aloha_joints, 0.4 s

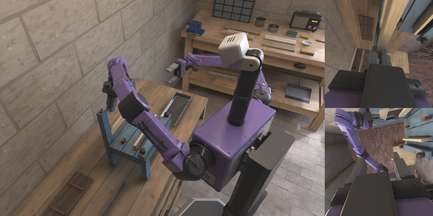R joints 94 58 80 90 27 -76 15, 528 -124 410, -9 100 0, 0 0 -100, 66. L joints 130 12 40 65 -11 -129 6, 567 239 382, -18 47 -86, -94 -35 0, 11. Torso joints 780. Base. Camera -212 657 1196, 51 -51 -69, -70 -71 0
[2.265, 0.209, 0.700, 1.130, -0.187, -2.248, 0.099, 0.12, 1.647, 1.020, 1.401, 1.569, 0.463, -1.324, 0.255, 0.70, 0.780, 0.000, 0.000, 0.000]

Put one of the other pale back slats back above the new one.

[2.201, 0.236, 0.696, 1.209, -0.314, -2.092, 0.078, 0.00, 1.647, 1.021, 1.401, 1.570, 0.462, -1.323, 0.254, 0.70, 0.780, 0.000, 0.000, 0.000]
